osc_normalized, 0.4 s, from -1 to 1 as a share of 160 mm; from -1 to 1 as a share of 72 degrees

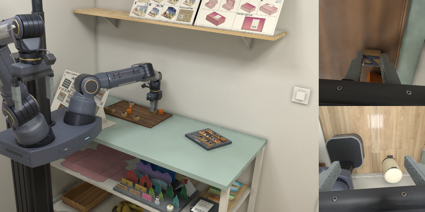R 388 -401 501, 0 0 -100, 0 -100 0, 110. L 118 777 31, 0 0 -100, 9 100 0, 29. Base. Camera 1219 -1094 892, -46 81 -36, 86 51 5

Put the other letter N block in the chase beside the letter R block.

[0.000, 0.000, 0.000, 0.000, 0.000, 0.000, -1.00, 0.003, 0.000, 0.209, 0.000, 0.000, 0.000, 0.62, 0.000, 0.000, 0.000]
